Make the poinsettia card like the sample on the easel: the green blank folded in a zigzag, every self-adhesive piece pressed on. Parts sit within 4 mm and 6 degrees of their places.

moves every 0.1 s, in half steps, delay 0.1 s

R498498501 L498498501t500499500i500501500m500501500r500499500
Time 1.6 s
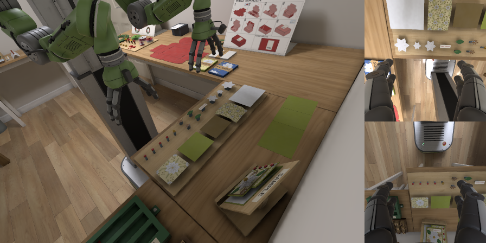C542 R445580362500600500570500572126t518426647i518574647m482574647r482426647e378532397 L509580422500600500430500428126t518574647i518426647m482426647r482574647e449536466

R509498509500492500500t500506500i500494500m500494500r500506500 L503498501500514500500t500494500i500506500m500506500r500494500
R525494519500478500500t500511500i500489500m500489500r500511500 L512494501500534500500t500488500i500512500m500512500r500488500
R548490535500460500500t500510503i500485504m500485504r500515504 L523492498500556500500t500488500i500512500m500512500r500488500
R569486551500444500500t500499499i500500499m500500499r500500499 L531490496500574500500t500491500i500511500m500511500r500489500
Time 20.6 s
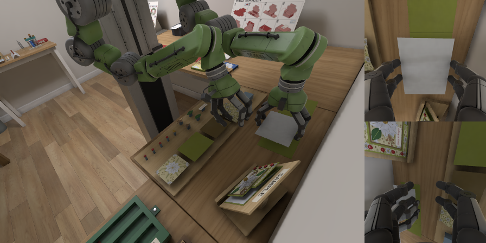C542 R523602354526591469429540558045t518470646i518530646m482530646r482470646e437565401 L558614351500600501575501434099t518558647i518442647m482442647r482559647e523555421

hold
hold
hold
hold
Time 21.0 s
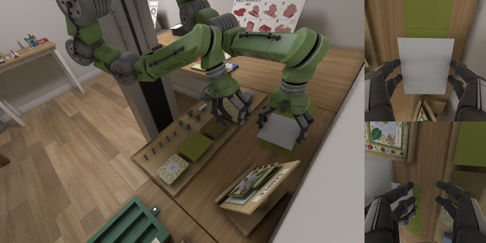C542 R522602354526591469429540558045t518470646i518530646m482530646r482470646e437565401 L558614349500600500575500434099t518558647i518442647m482442647r482559647e523553418

hold
L501500502
hold
hold
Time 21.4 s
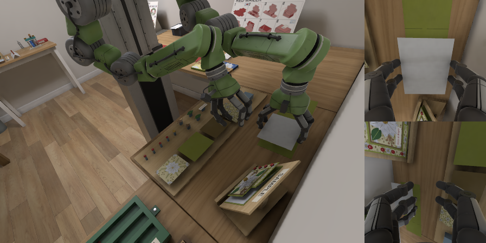C542 R523602354526591469429540558045t518470646i518530646m482530646r482470646e437565401 L559614349500600500575499434099t518558647i518442647m482442647r482559647e523553418

hold
L506514508500498500500
L513530513
L514538515
L513536513
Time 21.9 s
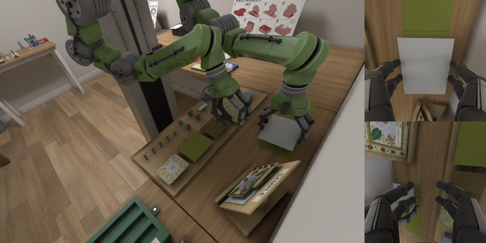C542 R522602354526591469429540558045t518470646i518530646m482530646r482470646e437565401 L560617350500600500575500434099t518558647i518442647m482442647r482559647e524555419

L507532510
L503524505t500499500i500501500r500499500
L499512503m500501500
Lt500501500i500499500m500499500r500501500
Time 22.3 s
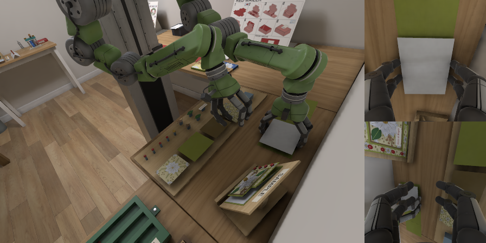C542 R523602354526591469429540558045t518470646i518530646m482530646r482470646e437565401 L562624352500600500575500434100t518558647i518442646m482442647r482559647e525557420

Lt500502500i500499500m500498500r500502500
Lt500503500i500498500m500497500r500503500
Li500497500
Lt500502500m500498500r500501500
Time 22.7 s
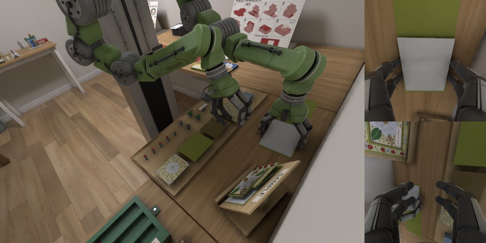C542 R523602354526591469429540558045t518470646i518530646m482530646r482470646e437565401 L562625352500600500575500434102t518560647i518441646m482441647r482560647e525557420

hold
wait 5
L496498502
hold
hold
